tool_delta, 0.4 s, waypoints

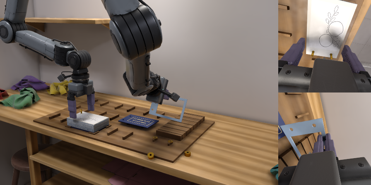R 105 318 1105, 40 44 80, 28 -89 35, 8. L -227 384 1103, 0 100 0, -53 0 -85, 94. Base. Camera 452, 0 27 96, 100 0 0

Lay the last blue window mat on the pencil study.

R580450417551506505492 L378497477500500501500 B500500500
